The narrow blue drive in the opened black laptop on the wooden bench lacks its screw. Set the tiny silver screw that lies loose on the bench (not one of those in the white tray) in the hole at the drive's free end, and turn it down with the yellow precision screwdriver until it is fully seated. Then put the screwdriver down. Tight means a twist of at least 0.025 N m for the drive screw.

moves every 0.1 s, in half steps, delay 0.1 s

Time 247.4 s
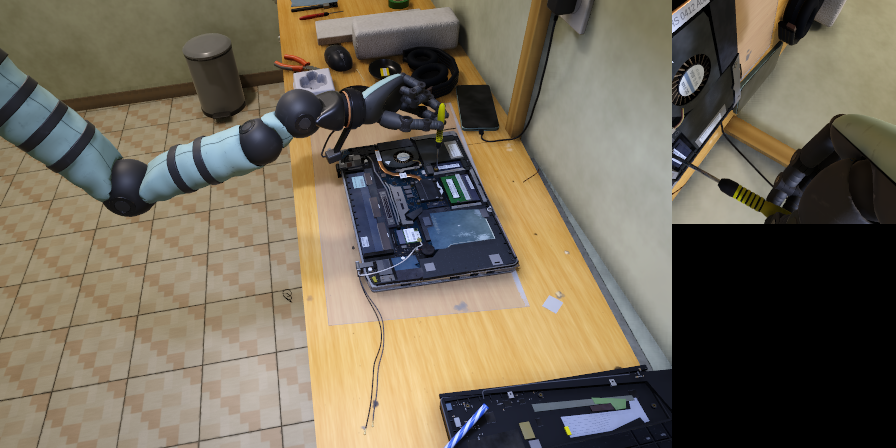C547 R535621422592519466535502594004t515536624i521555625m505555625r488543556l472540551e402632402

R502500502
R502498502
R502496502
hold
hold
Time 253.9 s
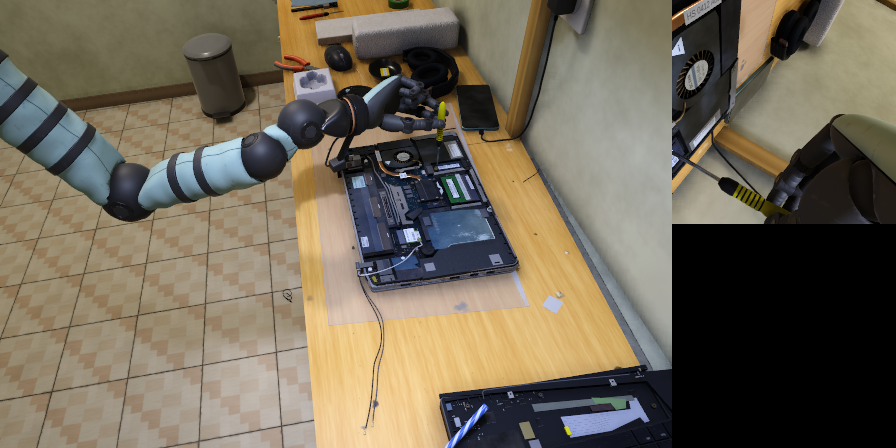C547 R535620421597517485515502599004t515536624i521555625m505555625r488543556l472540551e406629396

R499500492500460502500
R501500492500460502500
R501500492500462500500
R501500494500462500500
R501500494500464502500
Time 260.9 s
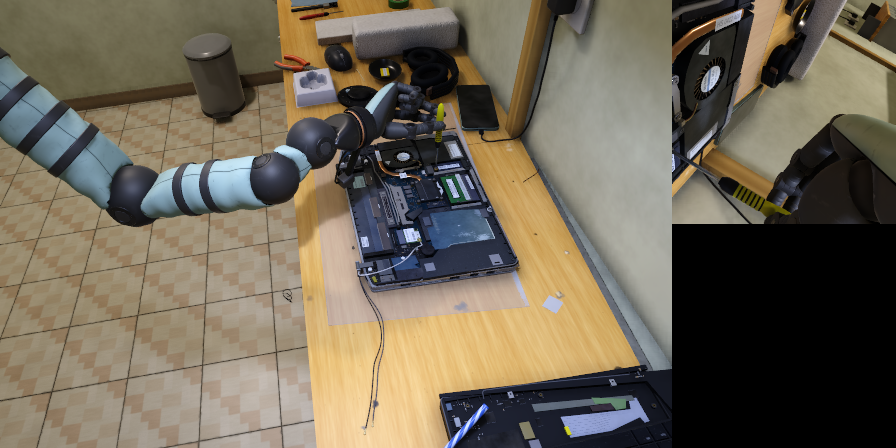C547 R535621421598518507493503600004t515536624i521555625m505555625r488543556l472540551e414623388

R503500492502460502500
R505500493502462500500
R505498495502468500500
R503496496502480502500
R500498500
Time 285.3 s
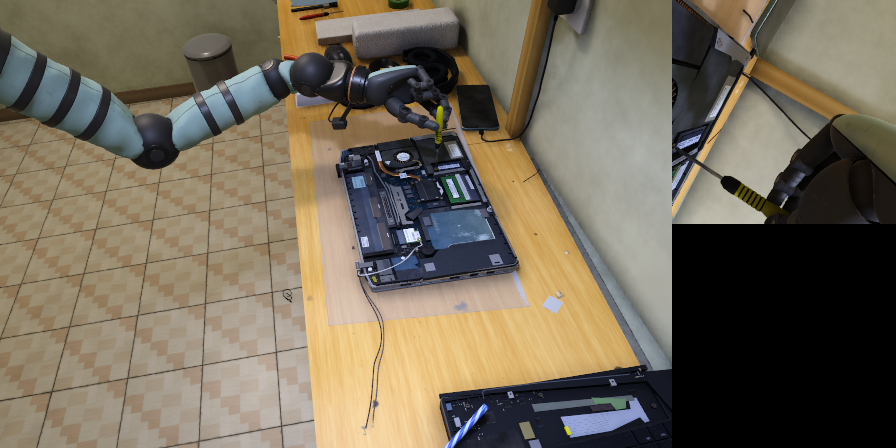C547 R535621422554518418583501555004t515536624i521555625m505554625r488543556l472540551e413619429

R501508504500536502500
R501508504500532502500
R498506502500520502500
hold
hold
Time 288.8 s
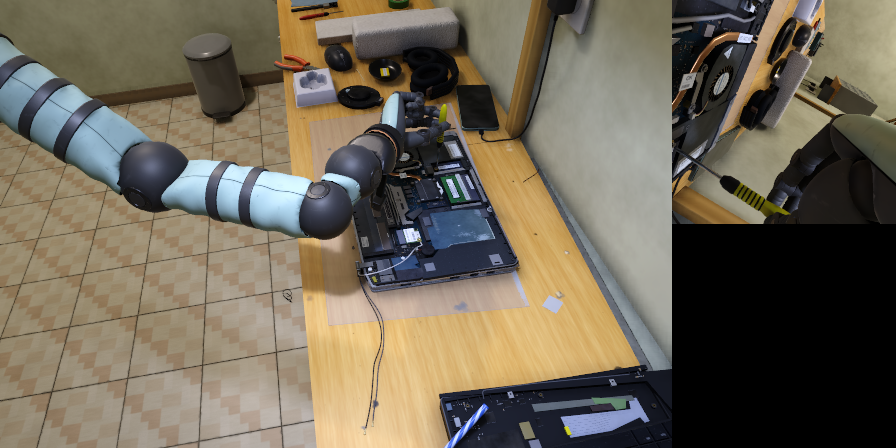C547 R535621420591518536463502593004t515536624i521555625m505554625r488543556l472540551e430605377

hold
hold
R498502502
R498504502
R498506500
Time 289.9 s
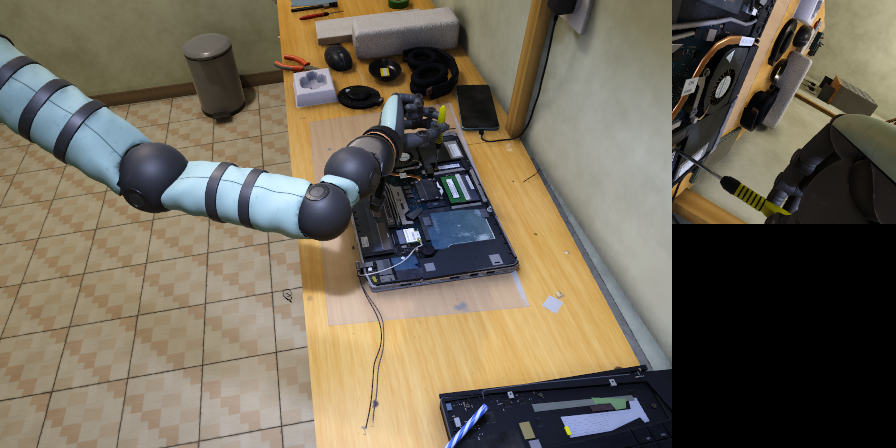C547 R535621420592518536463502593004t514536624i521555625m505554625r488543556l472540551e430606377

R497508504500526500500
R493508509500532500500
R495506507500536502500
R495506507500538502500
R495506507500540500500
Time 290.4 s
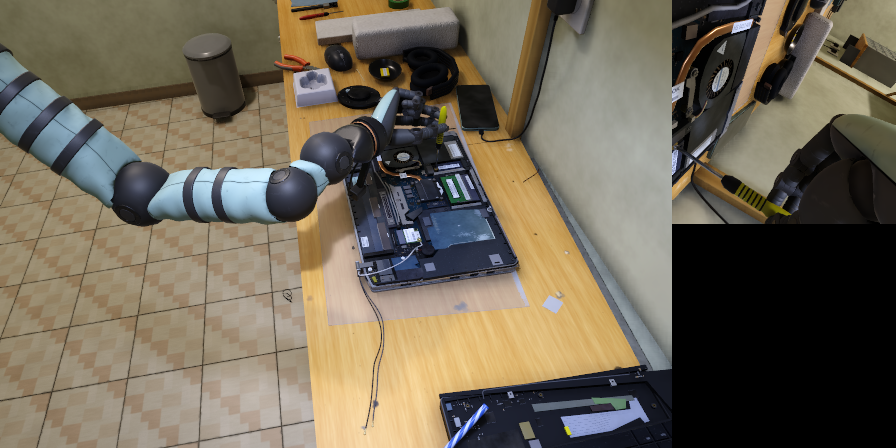C547 R535621420598518507492502600004t514536624i521555625m505554625r488543556l472540551e415623387

R495506507500540500500
R497506508500540500500
R497506506500540500500
R497506508500540500500
R497506508498540500500
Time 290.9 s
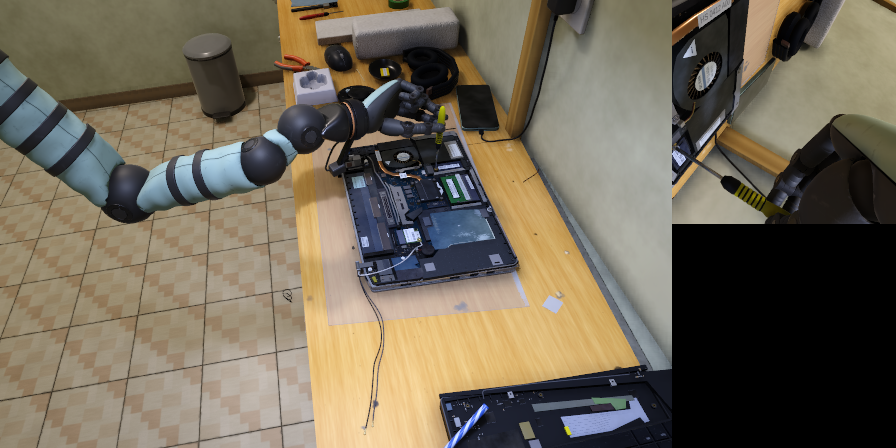C547 R535621421594518472528501596004t514536624i521555625m505554625r488543556l472540551e402631400

R499506508498540500500
R499506506500540502500
R501506506500540502500
R501506506500542502500
R501506506500542502500
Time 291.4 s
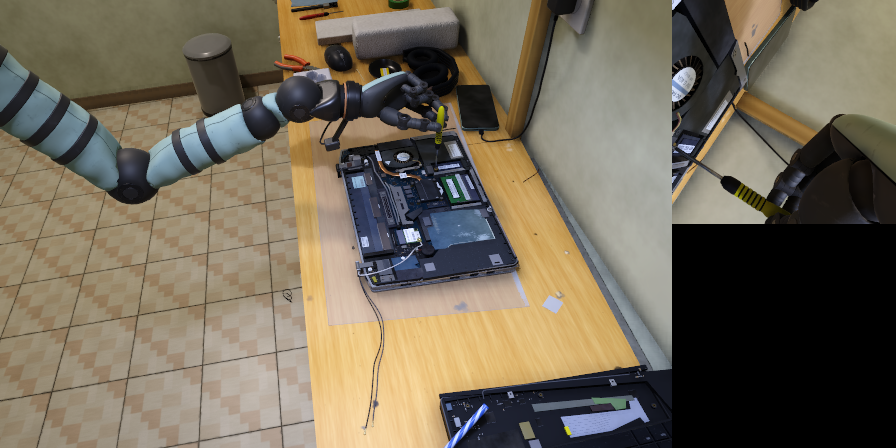C547 R535621421578518440561501579004t514536624i521555625m505554625r488543556l472540551e402630413

R501506506498540500500
R501508506498540500500
R501508506500540502500
R503506507499540504500
R501508504500540502500
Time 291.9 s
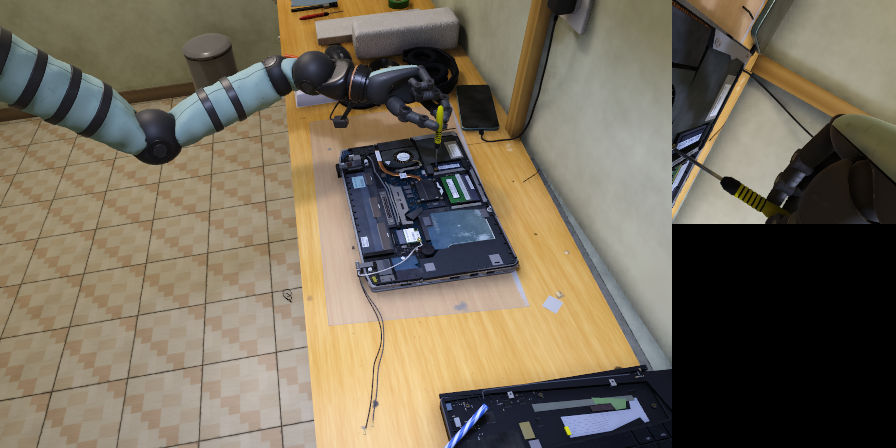C547 R536621422551518416585501552004t514536624i521555625m505555625r488543556l472540551e413619429

R501508504500536502500
R500506502500530502500
R498506502500520502500
R496506499
hold
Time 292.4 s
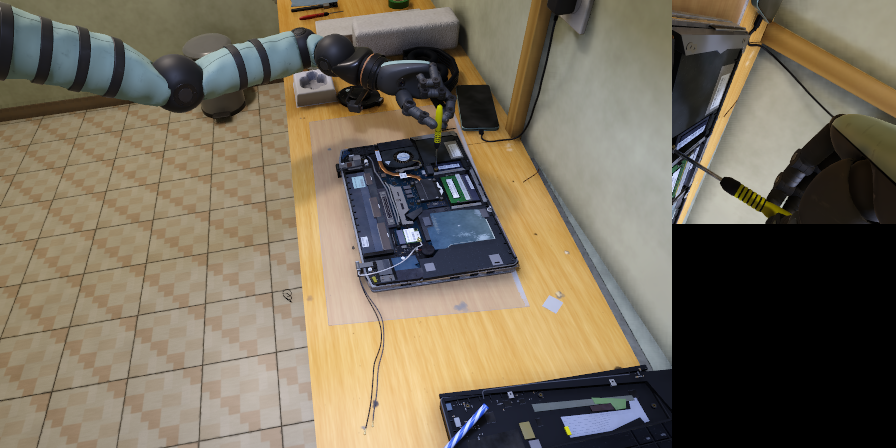C547 R535621422531518407595501532004t514536624i521555625m505555625r488543556l472540551e423604439

Rt507533484m500484491
hold
R498500498
R500496498500498502500
R500496498500488500500
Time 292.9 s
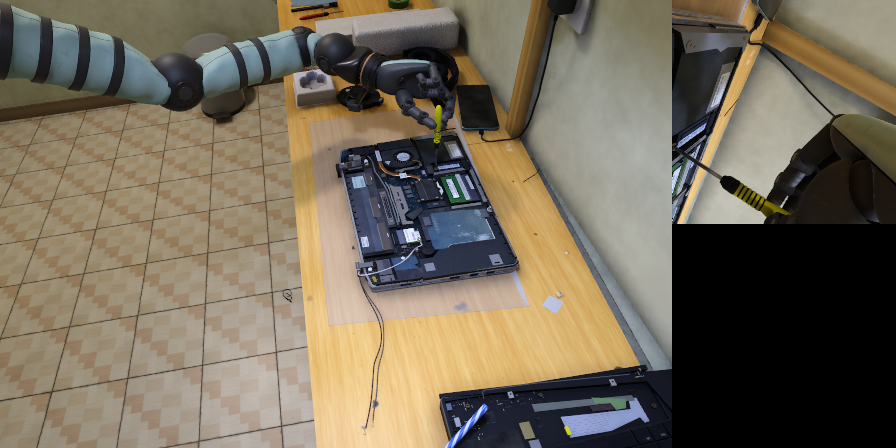C547 R535621422532518407594502533004t515536624i521555625m505554625r488543556l472540551e423605439

R499496496500476500500
R493498493500470500500
R495498495500464500500
R494498497500462500500
R495500493500462498500
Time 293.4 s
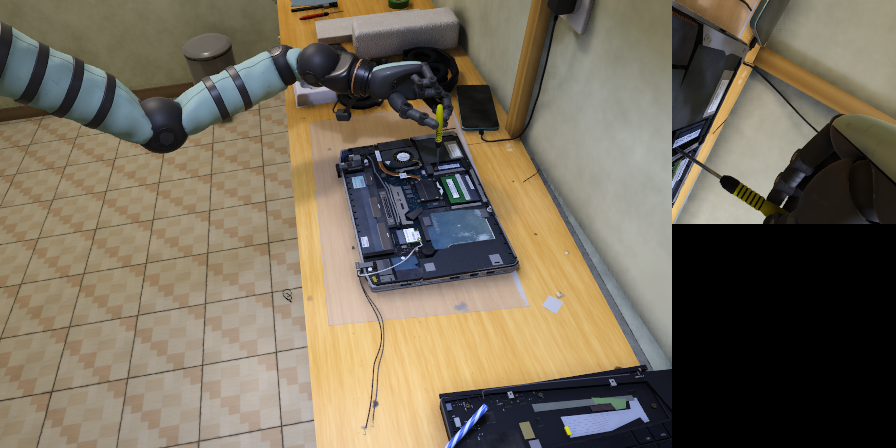C547 R535620421557519420581502558004t516536624i521555625m505554625r488543556l472540551e411622426

R497500493500460498500
R497500493500460500500
R497500493500460500500
R497502493500462500500
R497502493500462500500
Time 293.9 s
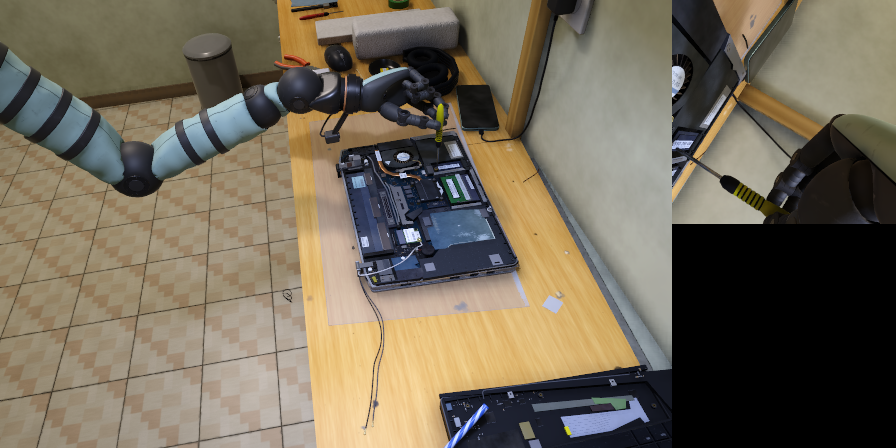C547 R535620421582518446555503584004t516536624i521555625m505554625r488543556l472540551e402631410

R499500494500460498500t504533483
R501502492502460500500
R501502492502460500500
R503500492502460500500
R503502492502460500500
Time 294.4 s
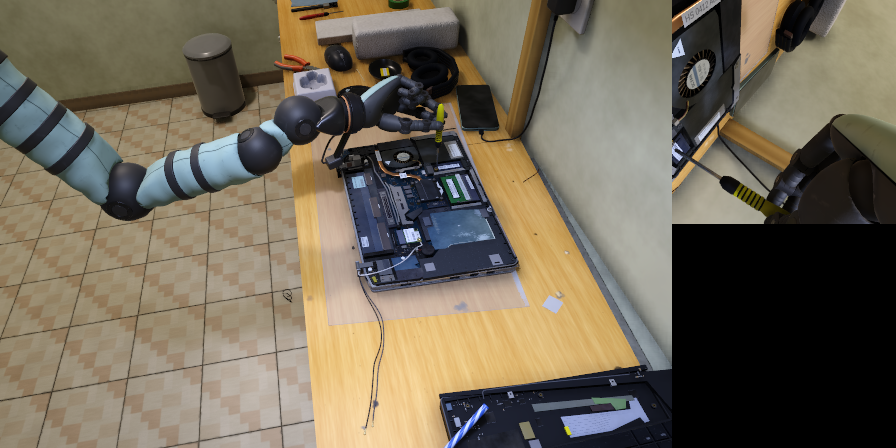C547 R535620421596518479521503598004t515536624i521555625m505554625r488543556l472540551e404630397

R503500492502460500500
R503500492502460502500
R505500493502460502500
R505500493500460502500
R505500493500462502500
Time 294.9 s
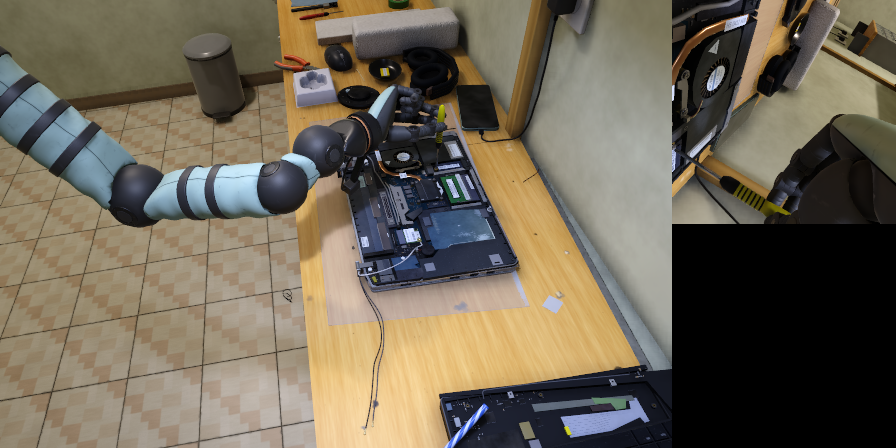C547 R535621420597518515484503599004t515536624i521555625m505554625r488543556l472540551e418620385

R505498493502464500500
R505498495502468500500
R503496496502480502500
hold
hold
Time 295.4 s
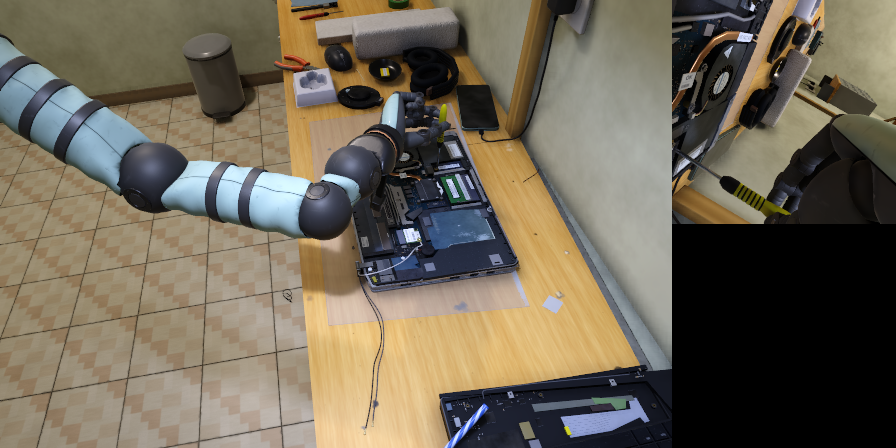C547 R535620420591518536463502593004t515536624i521555625m505554625r488543556l472540551e430605377

hold
R500502502
hold
R497504504
R498504502
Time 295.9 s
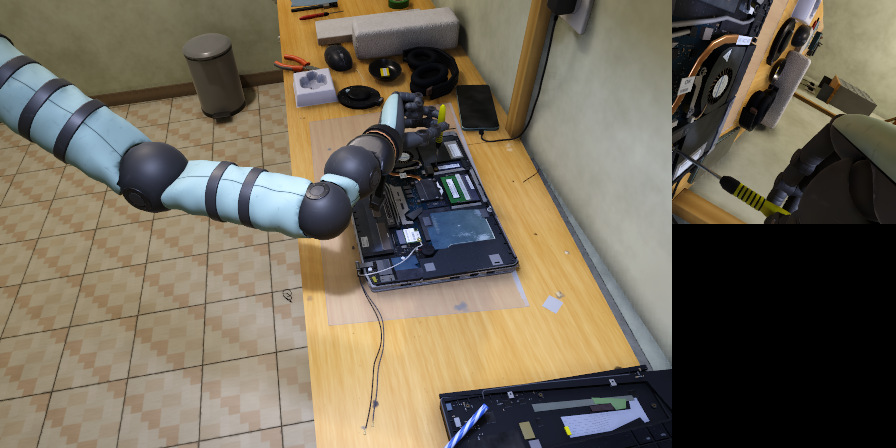C547 R535621420591518536463502593004t515536624i521555625m505554625r488543556l472540551e430606377

R500504500
hold
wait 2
R498504498
R498508498498502500500
R498508500498514500500
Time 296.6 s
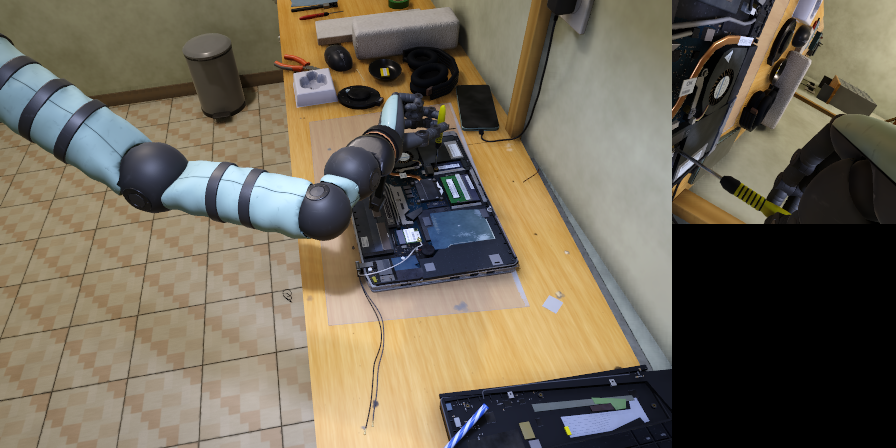C547 R535621420592518536463502593004t515536624i521555625m505554625r488543556l472540551e429606377

R497508504500526500500
R493508507500532500500
R495506507500536502500
R495506507500538502500
R495506507500540500500
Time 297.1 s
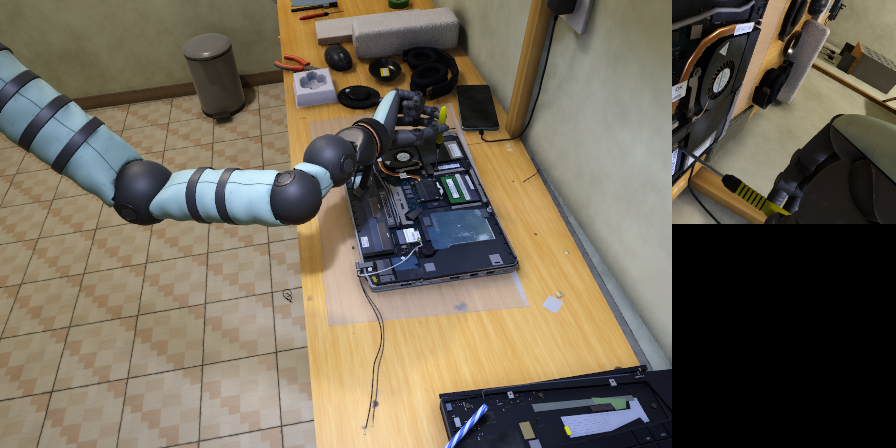C547 R535621420598518511488502599004t515536624i521555625m505554625r488543556l472540551e415623387

R495506507500540500500
R497506508500540500500
R497506508500540500500
R497506508500540500500
R499506508498540500500
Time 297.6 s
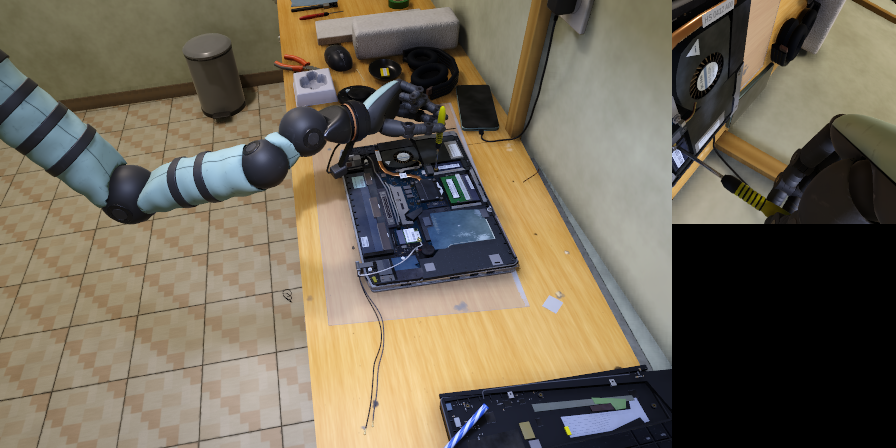C547 R535621421595518475525502597004t515536624i521555625m505554625r488543556l472540551e403631400

R499506506498540500500
R499506506500540500500
R499506506500540500500
R501506506500542502500
R501506508500542502500
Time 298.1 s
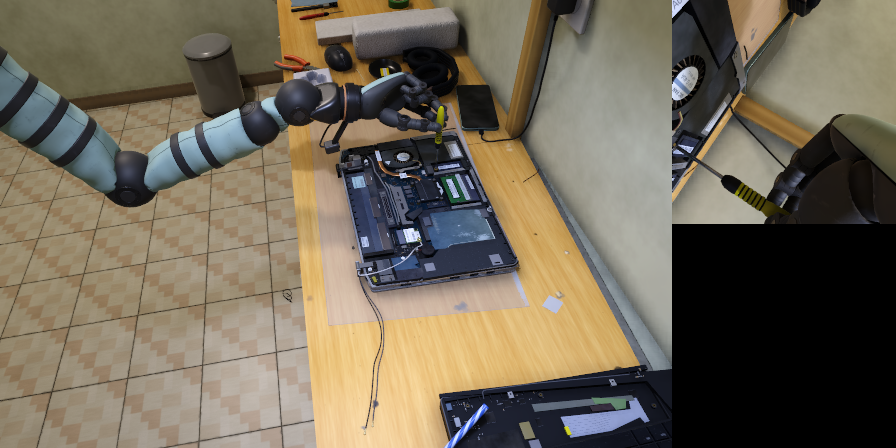C547 R535621421580518443558501582004t515536624i521555625m505554625r488543556l472540551e402630413

R501506508498540502500
R501508506498540502500
R503508505500540502500
R503508505500540502500
R501508504500540502500
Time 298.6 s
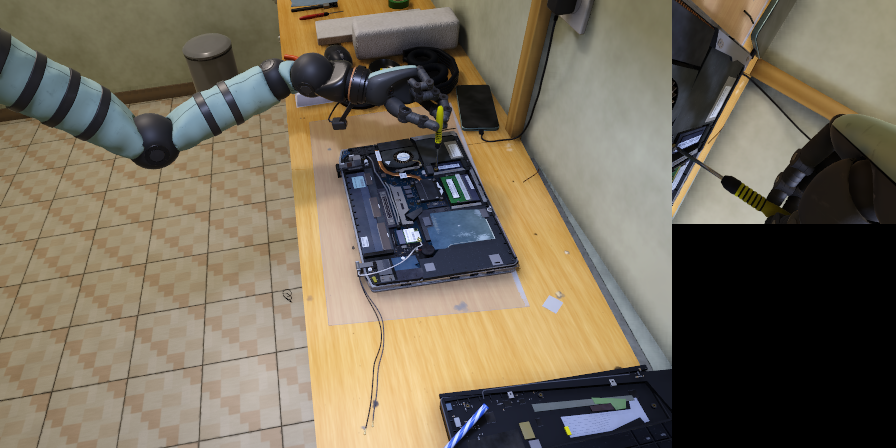C547 R536621422554518418583501555004t514536624i521555625m505554625r488543556l472540551e413619429

R499508504500536502500
R500506502500530502500
R498506500500520502500
hold
hold
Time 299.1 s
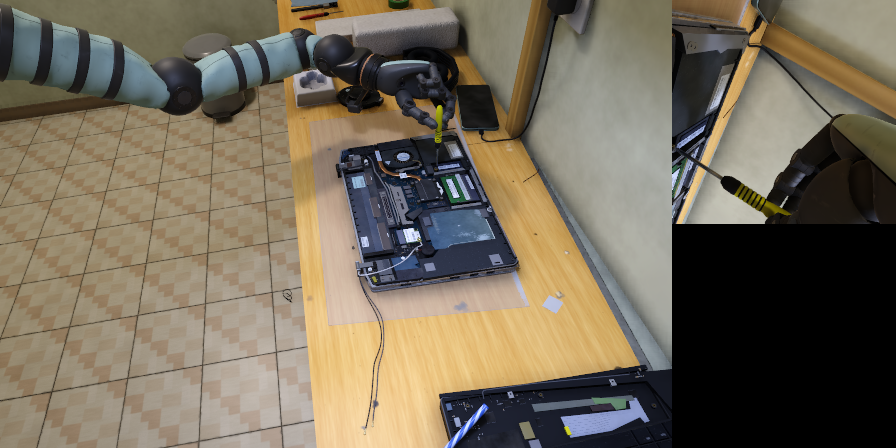C547 R536621422531518407595501532004t514536624i521555625m505554625r488543556l472540551e423604439

hold
R498500498
R500494498500498502500
R501494496500488500500
R498496498500476500500
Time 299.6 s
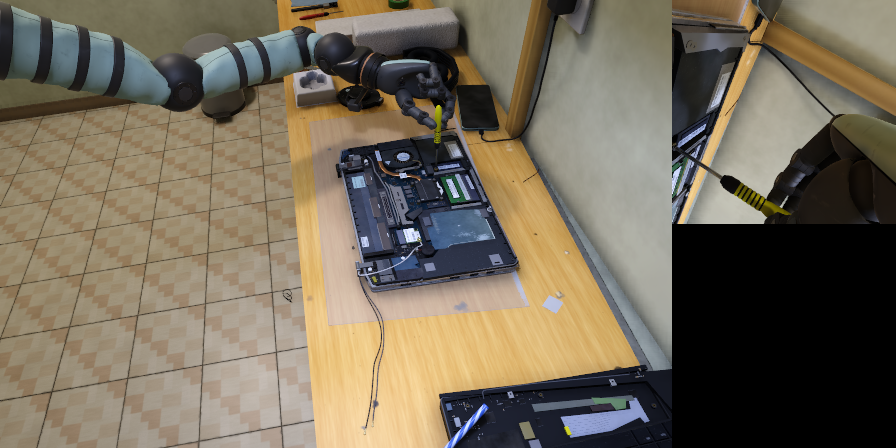C547 R536621422533518407594502534004t515536624i521555625m505554625r488543556l472540551e422607437

R493500495500470500500
R495500495500464500500
R497500495500462500500
R495500493500460498500
R495498495500460498500
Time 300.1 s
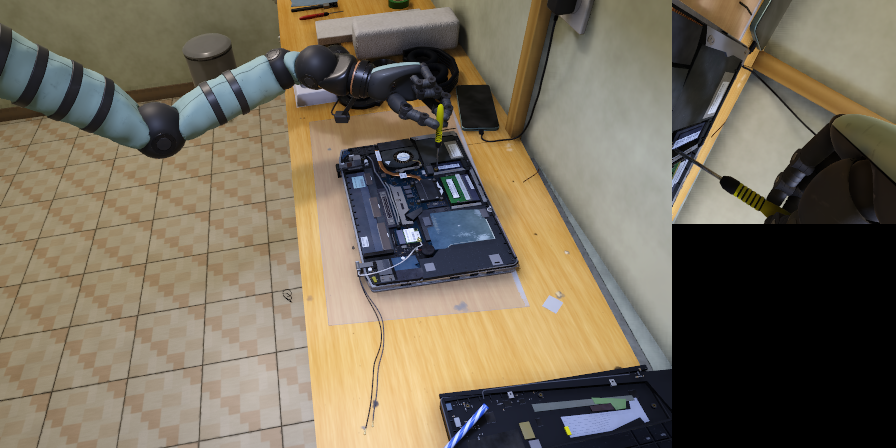C547 R535621421560519422579502561004t515536624i521555625m505554625r488543556l472540551e408625422

R495500493500462500500
R499500494500462500500
R499500494500460498500
R499502494500460498500
R499502494500460500500
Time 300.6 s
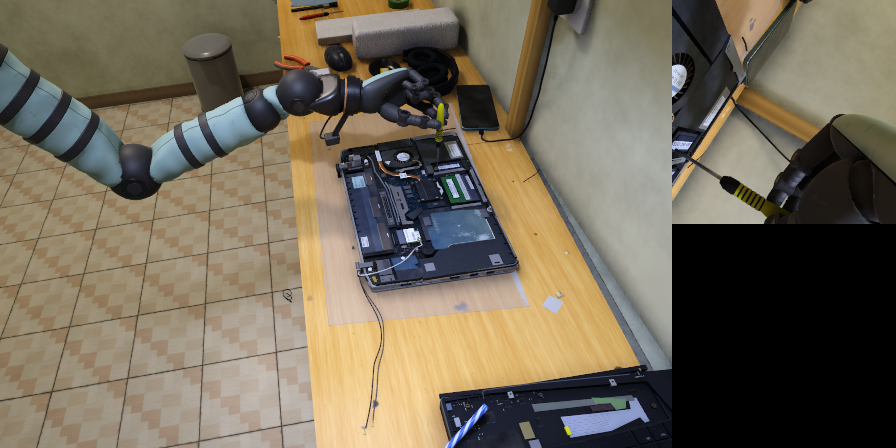C547 R535620421584518449552502586004t515536624i521555625m505554625r488543556l472540551e401632408

R499502492500460500500
R501500492502460500500
R501502492502460502500
R503502492502460502500
R503500492502460500500
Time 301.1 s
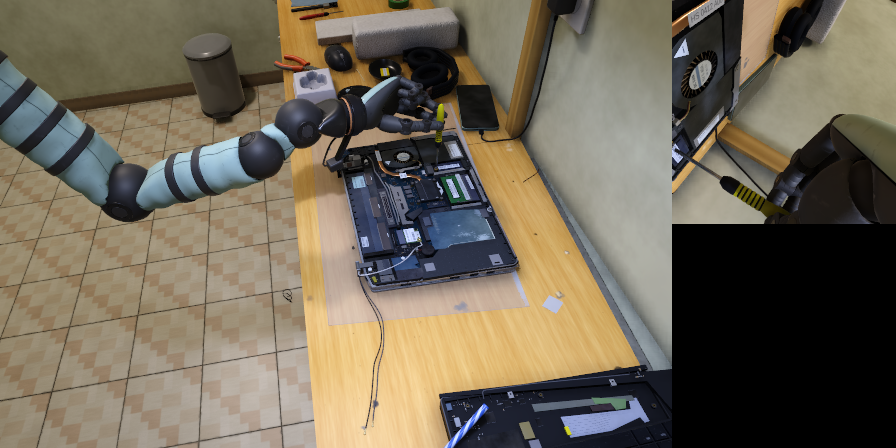C547 R535621421597518482517503598004t515536624i521555625m505554625r488543556l472540551e407629395

R505500493502460500500
R505500493502460502500
R505498491502460502500
R505498493502462500500
R505498493500466500500
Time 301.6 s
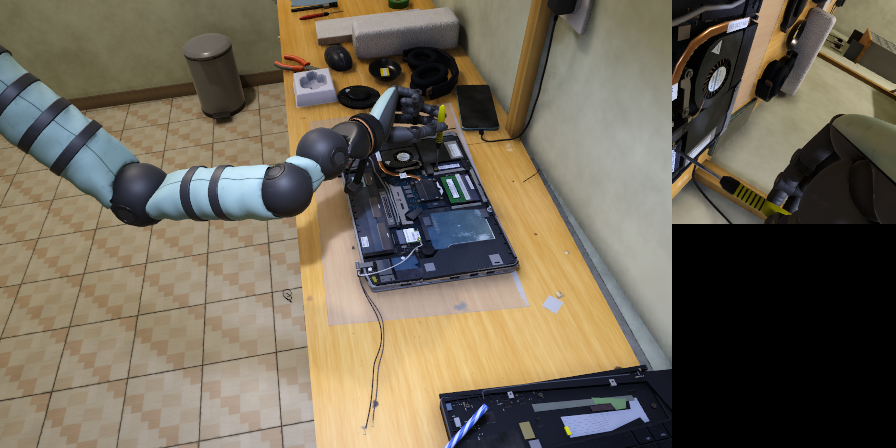C547 R535621420597518519481503598004t515536624i521555625m505554625r488543556l472540551e422616382

R505498495500470502500
R503498496502480502500
hold
hold
hold
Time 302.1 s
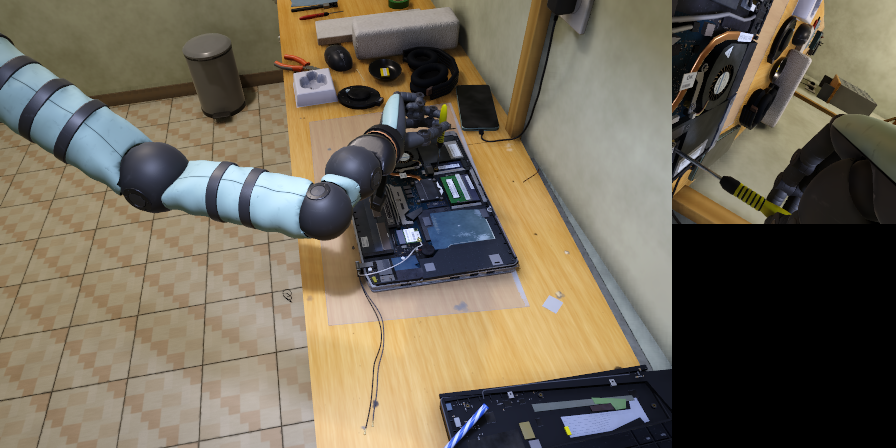C547 R535621420592518536463502593004t515536624i521555625m505554625r488543556l472540551e430605377

R502500502
R500502502
R498504502
R498506500
hold
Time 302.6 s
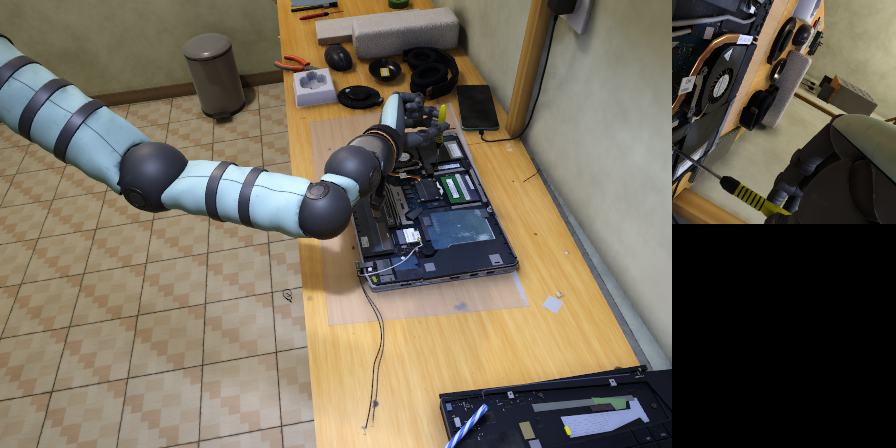C547 R535621420592518536463502593004t515536624i521555625m505554625r488543556l472540551e430606377

hold
R498504498
R498508498500502500500
R498508500500512500500
R495508505498524502500
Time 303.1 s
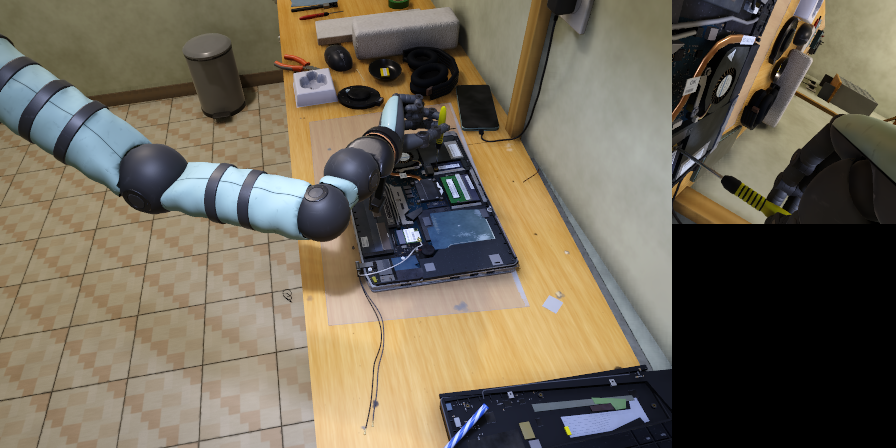C547 R536621419593518532467502594004t515536624i521555625m505554625r488543556l472540551e428609378

R493508509500532502500
R495508507500538500500
R495506507500540500500
R495506509500540500500
R497506508500540500500
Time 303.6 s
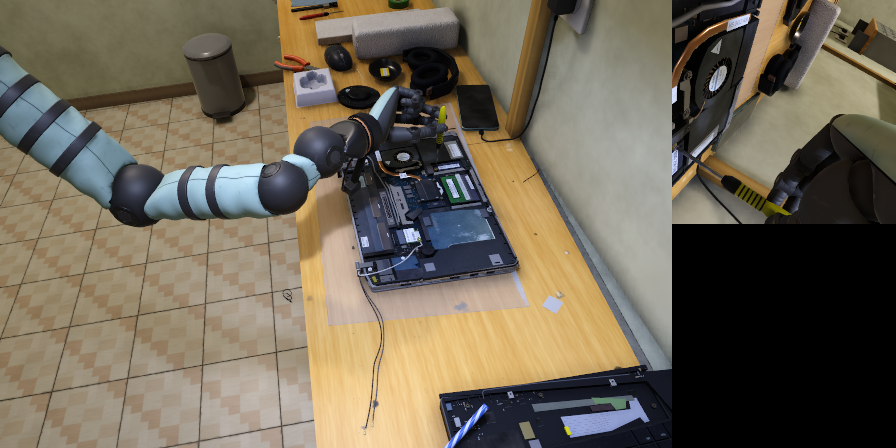C547 R535621420598518500500502600004t514536624i521555625m505554625r488543556l472540551e411625390

R497506508500540500500
R497506508500540500500
R497506508500540500500
R497506508500540500500
R499506506498540502500
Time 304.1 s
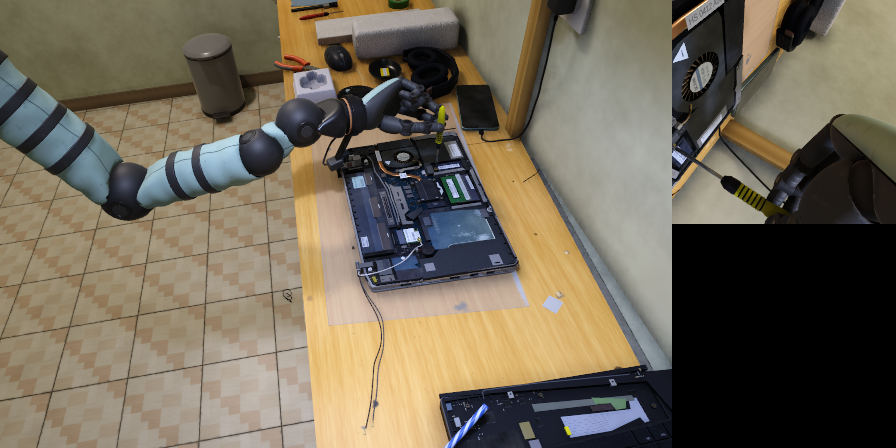C547 R535621421592518465536501593004t514536624i521555625m505554625r488543556l472540551e401632402

R499506506498540502500
R501506508500540500500
R501506508500540500500
R501506506500540502500
R501506506500540502500
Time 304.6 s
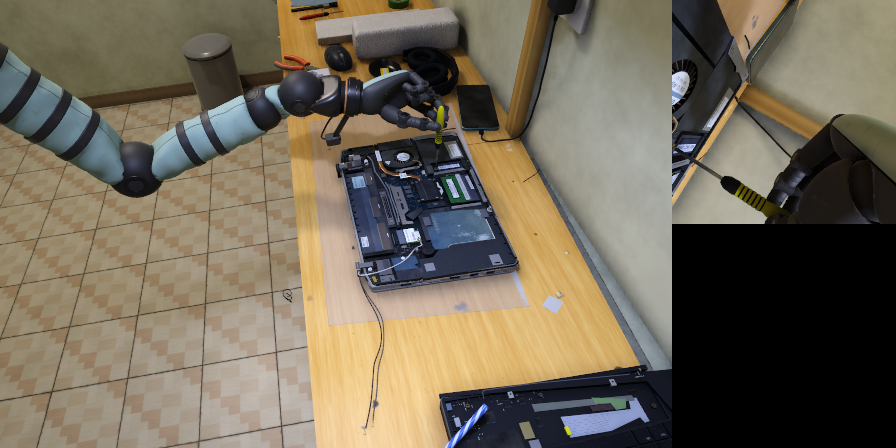C547 R535621421573518434566501575004t514536624i521555625m505554625r488543556l472540551e404629416

R501508506500542502500
R501508506500542502500
R501508506498540502500t506533484m500485492
R501508504498538502500
R502508502500534502500
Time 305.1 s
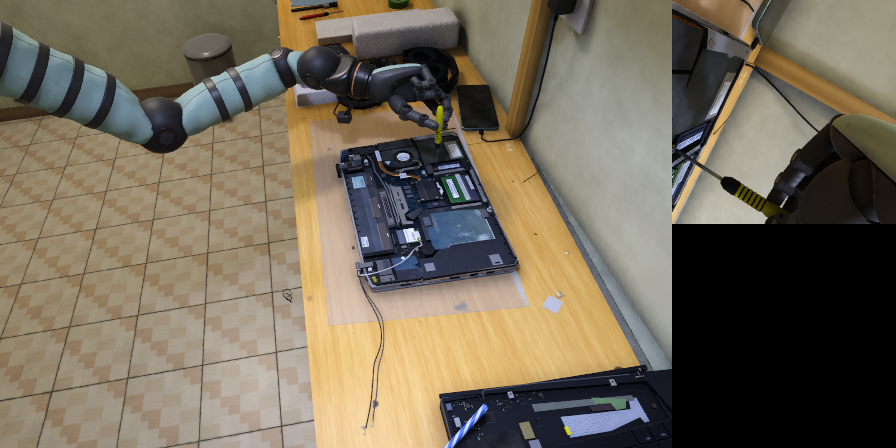C547 R536622422545518412589501546004t514536624i521555625m505555625r488543556l472540551e416615432

R500506502502530502500
R498506502500520502500
hold
hold
hold
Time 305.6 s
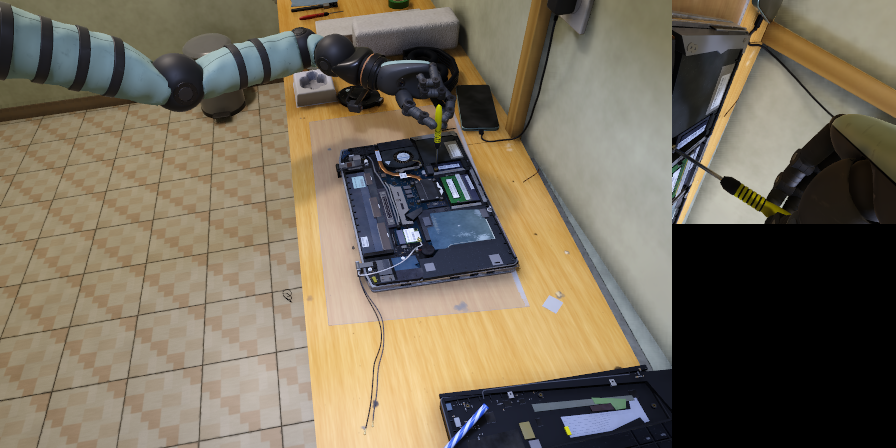C547 R535621422532518407595502532004t514536624i521555625m505554625r488543556l472540551e423604439

R500500498
R500496498
R501496496502488500500
R498496498500474500500
R493500493500468500500
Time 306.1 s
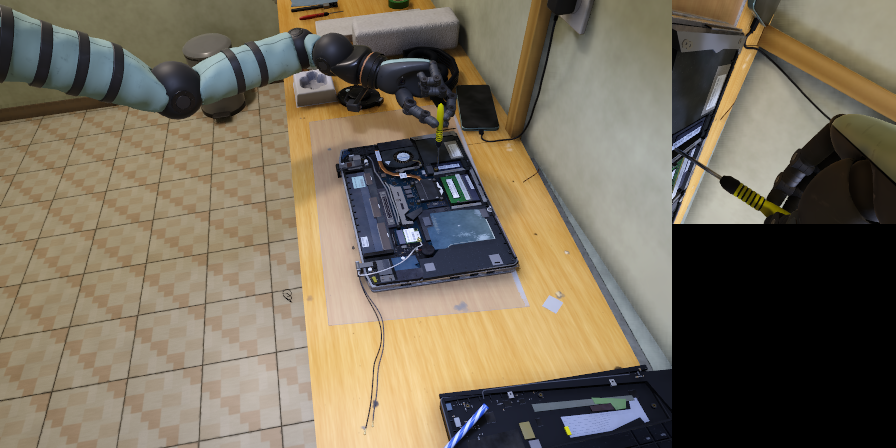C547 R536621422540518410591502541004t515536624i521555625m505554625r488543556l472540551e419612435

R494498497500466500500
R497496495500468500500
R495500495500468500500
R497500495500466498500
R497500495500466498500
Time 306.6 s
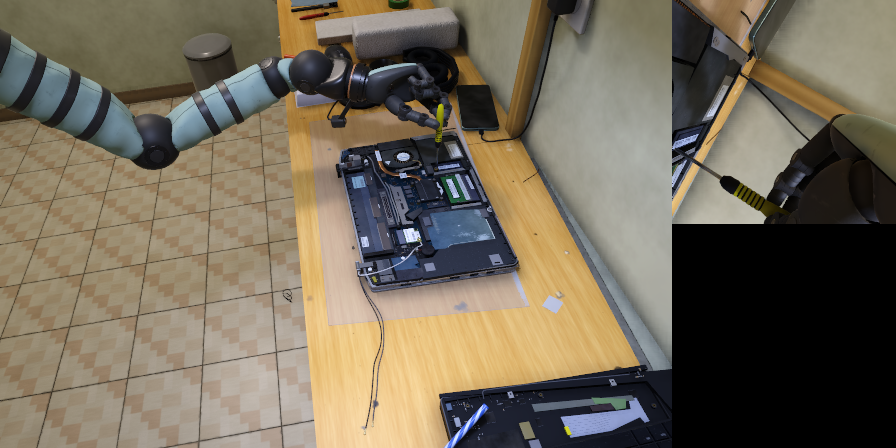C547 R535620422566519427574502567004t515536624i521555625m505554625r488543556l472540551e407626421

R497500493500468500500
R497500493500468500500
R499500494500466500500
R499502494500468500500
R499500496500480500500
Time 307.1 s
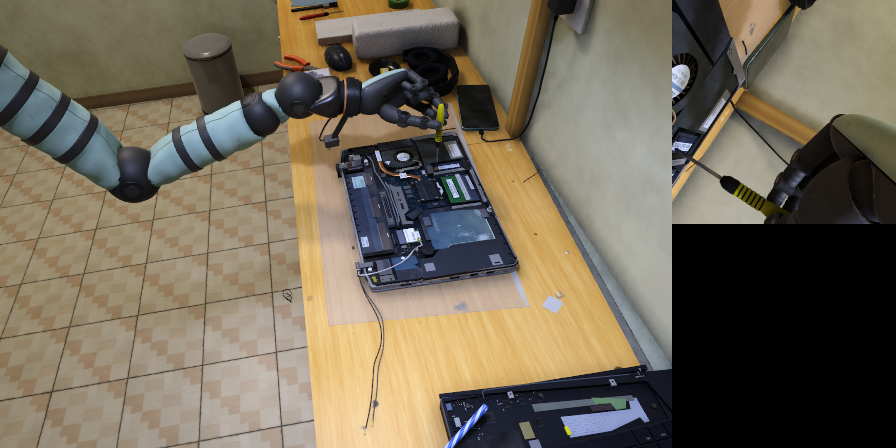C547 R535620421585518450550502586004t515536624i521555625m505554625r488543556l472540551e401631408

R500502500500492500500
hold
hold
R501498496502484500500
R501500494502468500500
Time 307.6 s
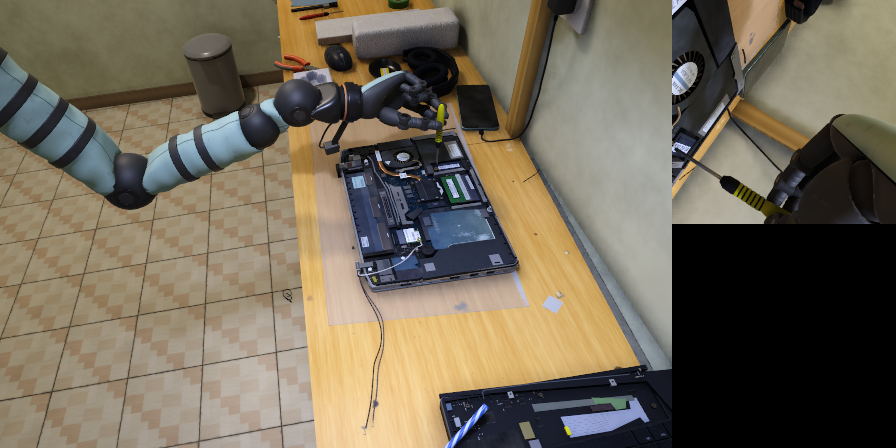C547 R535620422589518457543502590004t515536624i521555625m505554625r488543556l472540551e401632405

R500502488500462500500
R499500492500460500500
R499500494500460500500
R501500492500460500500
R501502492500460500500
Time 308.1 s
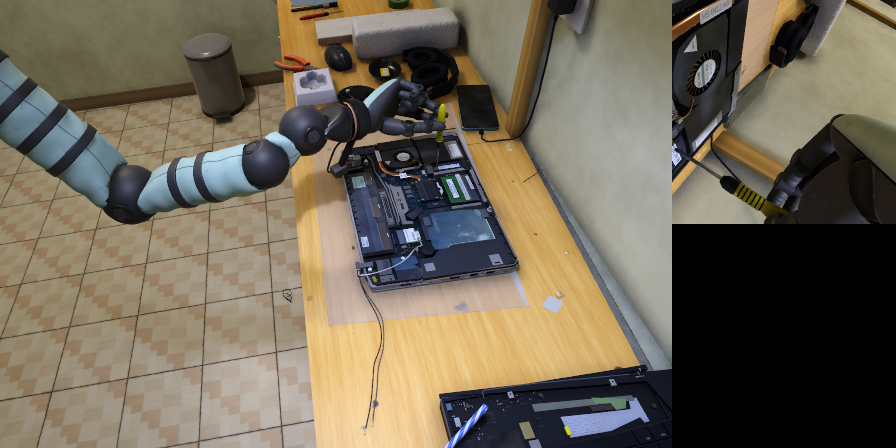C547 R535621420598518491509503600004t515536624i521555625m505554625r488543556l472540551e409628393

R503500492502460500500
R503500492502460500500
R503498492500462500500
R503498494500464502500
R503500494500466502500
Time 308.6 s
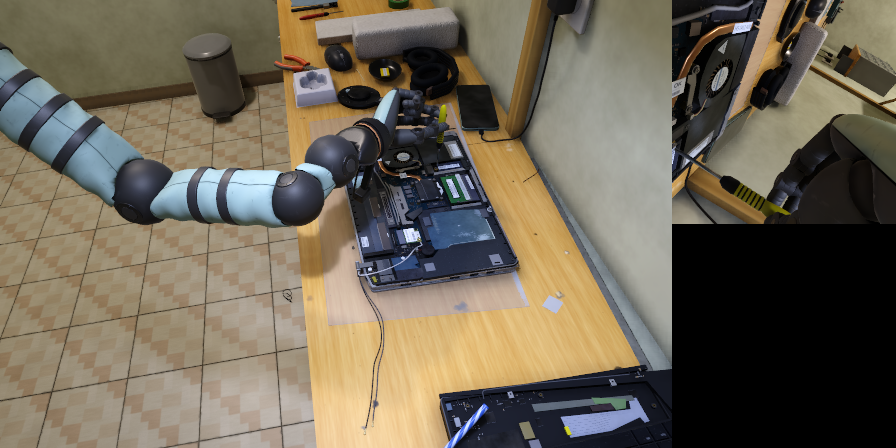C547 R535621420595518526473502596004t515536624i521555625m505554625r488543556l472540551e424613381

R503498494500476500500
hold
R498502502500498502500
R500502502
hold
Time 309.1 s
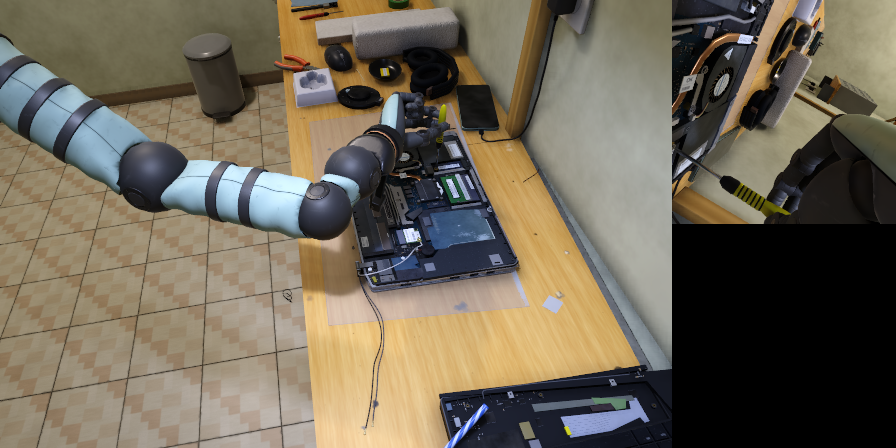C547 R535621420591518536463502593004t515536624i521555625m505554625r488543556l472540551e430605377

hold
R498502502
R498504502
R498506500
hold
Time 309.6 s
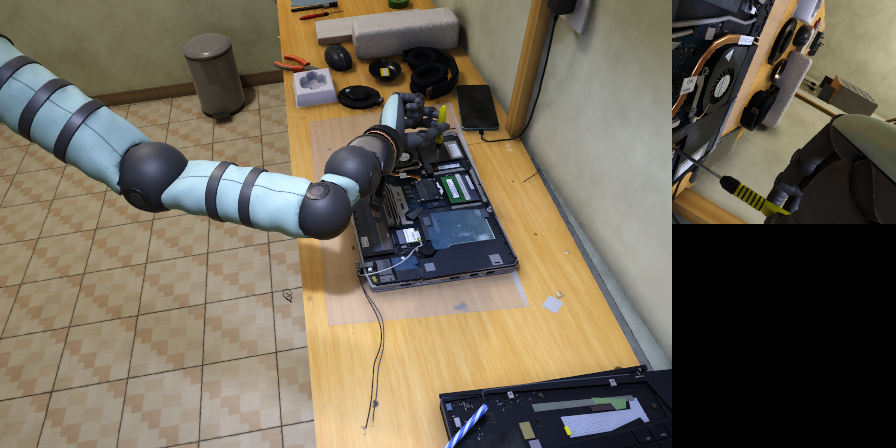C547 R535621420591518536463502593004t515536624i521555625m505554625r488543556l472540551e430606377

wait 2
R498504500
R498508498500502500500
R498508500500512500500
R497508504500524500500
R493508509500532500500
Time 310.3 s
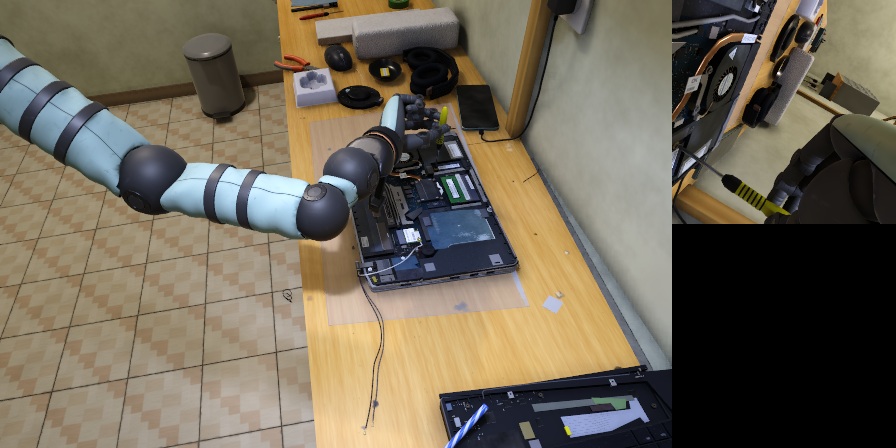C547 R536621419594518530469502595004t515536624i521555625m505554625r488543556l472540551e425612380

R495506507500538502500
R495506507500540502500
R495506509500540500500
R495506507500540500500
R495506507500540500500
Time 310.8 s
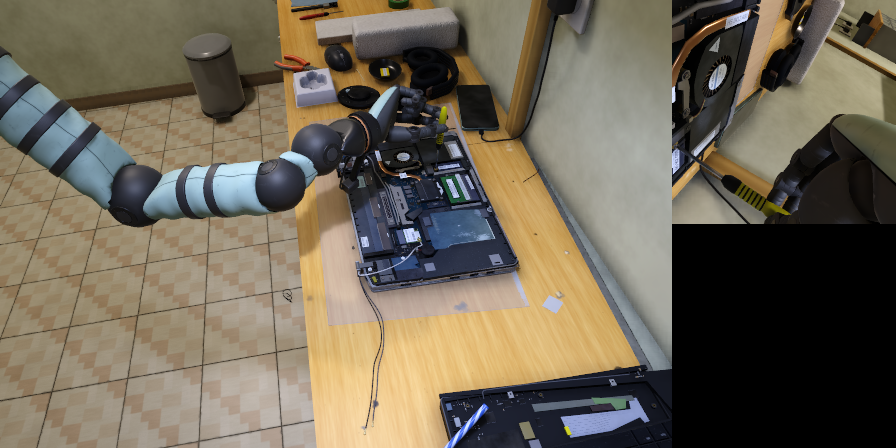C547 R535621420598518496503502600004t515536624i521555625m505554625r488543556l472540551e409627392

R497506508500540500500
R497506508500540500500
R499506508498540500500
R499506508498540500500
R499506508500540500500
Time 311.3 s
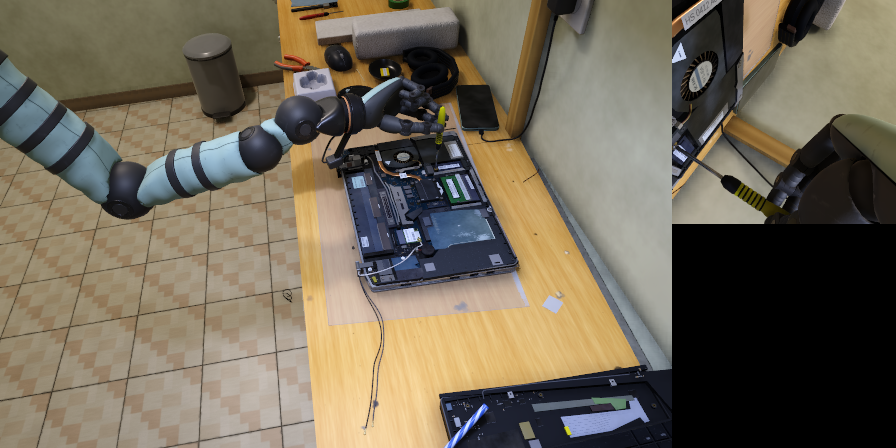C547 R535621421591518461539502592004t515536624i521555625m505554625r488543556l472540551e401632405

R499506506500540502500
R501506506500540502500
R501506506500540502500
R501506506500542502500
R501508506500542500500
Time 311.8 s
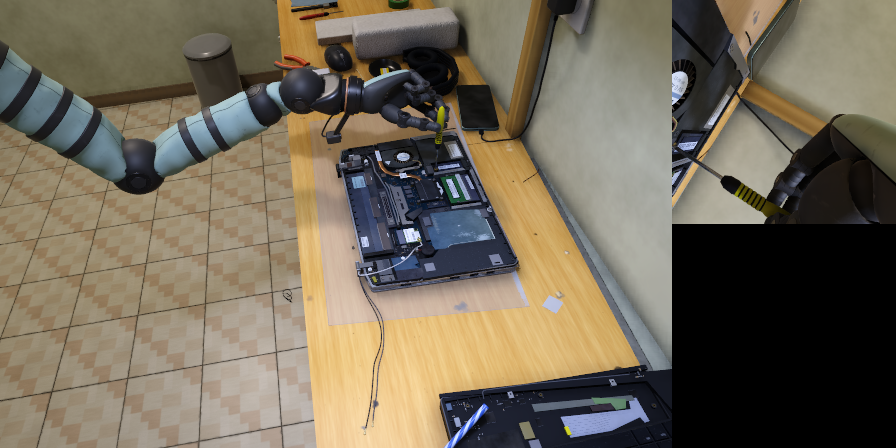C547 R535621421571518432569501572004t515536624i521555625m505554625r488543556l472540551e406627419

R501508508500540502500
R501508506500540502500m500484491
R501508504500538502500
R499508504500534502500
R500506502500530502500
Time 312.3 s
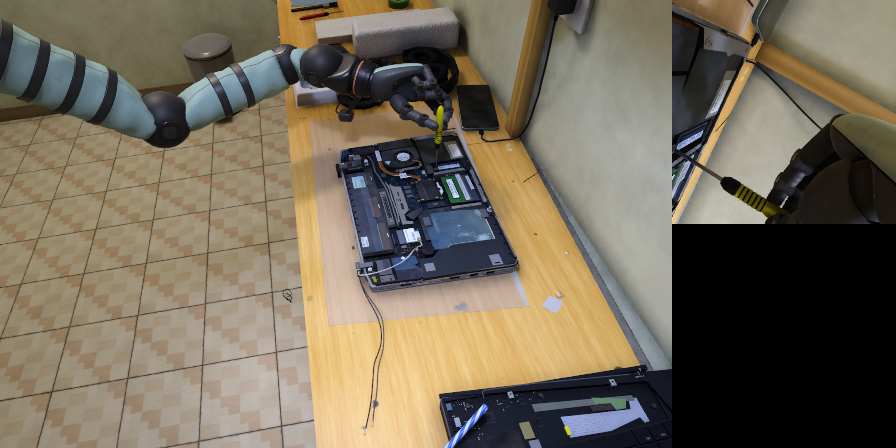C547 R536622422542518411590501543004t514536624i521555625m505554625r488543556l472540551e419612435

R498506502500520502500
hold
hold
hold
R500500498
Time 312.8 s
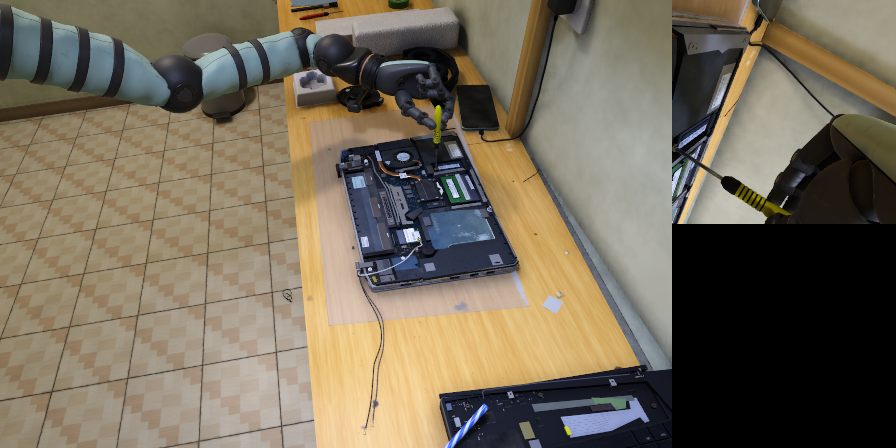C547 R535622422532518407595501533004t514536624i521555625m505554625r488543556l472540551e423605439

R501494496
R501494496500488500500
R498496498500474500500
R493502493500468500500
R495498495500464500500
